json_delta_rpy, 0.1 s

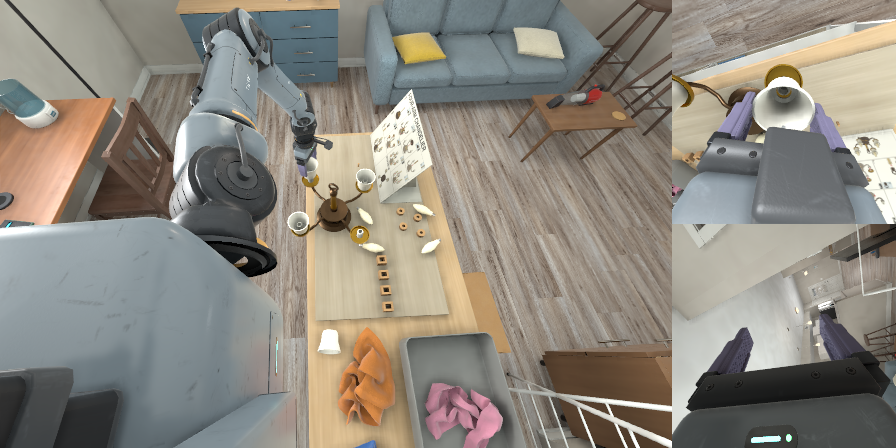R 579 -395 1561, 98 -5 18, 18 24 -95, 94. L 113 732 1002, 0 0 -100, 46 89 0, 78. Base. Head 85 63. Camera 165 62 1802, 4 44 -89, 100 -9 0

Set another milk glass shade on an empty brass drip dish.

{"left": {"position": {"x": 0.4, "y": 0.0, "z": -2.2}, "grip": 0.79}}
